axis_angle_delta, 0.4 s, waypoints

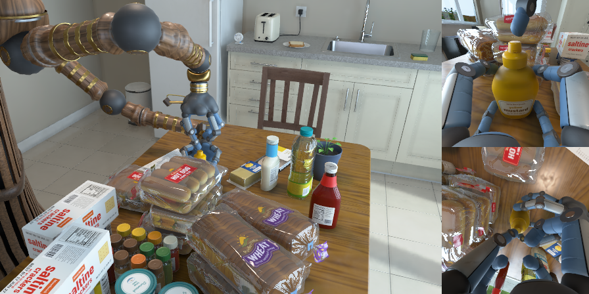R 561 -387 213, -8 -19 -98, 97 23 -12, 20, tips 0 -5 181, 34 0 132, 0 35 132, -34 0 132. L 562 -383 90, -47 -87 -14, -67 24 70, 114, tips 0 63 178, 64 1 179, 2 -71 179, -70 4 179. Camera 100 -1488 817, 39 80 -46, 90 -44 1

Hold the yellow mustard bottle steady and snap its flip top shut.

right position: 1.2 -4.3 4.9; rotation: -0.03 -0.59 -0.81 13.0; gripper: 1.6; thumb: 0.0 0.4 -0.2; index: 0.0 0.0 0.1; middle: 0.0 0.0 0.0; ring: 0.0 0.0 0.0
left position: -0.1 0.1 0.1; rotation: -0.18 -0.98 0.04 0.2; gripper: 13.3; thumb: 0.0 1.4 0.0; index: 1.2 -0.1 0.0; middle: -0.2 -1.1 0.0; ring: -1.1 -0.3 0.0
